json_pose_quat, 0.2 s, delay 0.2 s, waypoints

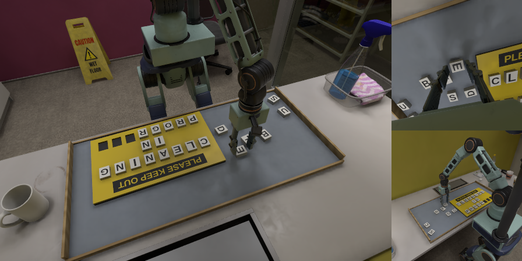R 522 90 810, 0 0 -100, 0 -100 0, 49. Base. Camera 904 -190 1400, -64 20 -74, 33 94 -4
{"arm": {"position": [0.522, 0.090, 0.810], "rotation": [0.001, -1.000, 0.000, 0.001], "gripper": 0.049}, "base": [0.000, 0.000, 0.000]}

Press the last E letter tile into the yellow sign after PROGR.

{"arm": {"position": [0.521, 0.090, 0.793], "rotation": [0.001, -1.000, -0.001, 0.001]}}
